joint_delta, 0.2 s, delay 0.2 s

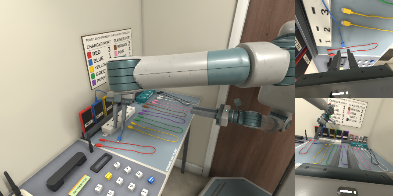R joints -4 5 -78 123 -73 -67 -123, 372 133 113, 96 27 -10, 28 -96 1, 26. L joints 86 50 -105 88 -99 96 -16, 578 467 76, -24 35 -91, -82 -57 0, 27. Torso joints 728. Base. Camera 7 814 569, 64 -61 -46, -69 -72 -1

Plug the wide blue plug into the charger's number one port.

R500500500500501500500500 L495487493488495508503500 B500500500
